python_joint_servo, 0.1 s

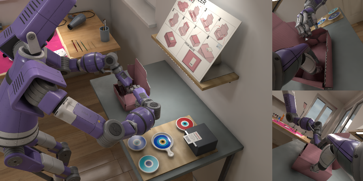R joints 70 37 -61 68 141 -60 -95, 509 -58 879, 0 64 -77, 7 77 64, 64, tips 15 5 124, 21 84 125, 4 84 125, -13 85 122. L joints 52 21 -31 90 53 -73 -35, 508 62 818, 0 -1 -100, -45 89 -1, 5, tips 15 -32 124, 15 -61 126, 7 -43 75, -10 -40 66. Torso joints 450. Base. Camera 45 -1029 1891, 33 67 -66, 90 -44 0
right.servo_j([1.215, 0.652, -1.068, 1.195, 2.454, -1.043, -1.657])
right.gripper.move(0.064)
right.move_thumb(0.015, 0.005, 0.124)
right.move_index(0.021, 0.084, 0.125)
right.move_middle(0.004, 0.084, 0.125)
right.move_ring(-0.013, 0.085, 0.122)
left.servo_j([0.902, 0.365, -0.533, 1.574, 0.918, -1.276, -0.603])
left.gripper.move(0.005)
left.move_thumb(0.015, -0.032, 0.124)
left.move_index(0.015, -0.061, 0.126)
left.move_middle(0.007, -0.043, 0.075)
left.move_ring(-0.010, -0.040, 0.066)
torso.move(0.450)
base.move(0.000, 0.000, 0.000)

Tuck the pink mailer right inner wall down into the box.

right.servo_j([1.202, 0.635, -1.044, 1.166, 2.480, -1.068, -1.689])
right.gripper.move(0.074)
right.move_thumb(0.016, 0.001, 0.124)
right.move_index(0.021, 0.089, 0.125)
right.move_middle(0.004, 0.090, 0.125)
right.move_ring(-0.013, 0.090, 0.122)
left.servo_j([0.892, 0.363, -0.535, 1.553, 0.918, -1.261, -0.620])
left.gripper.move(0.009)
left.move_thumb(0.014, -0.030, 0.125)
left.move_index(0.014, -0.065, 0.127)
left.move_middle(0.007, -0.043, 0.074)
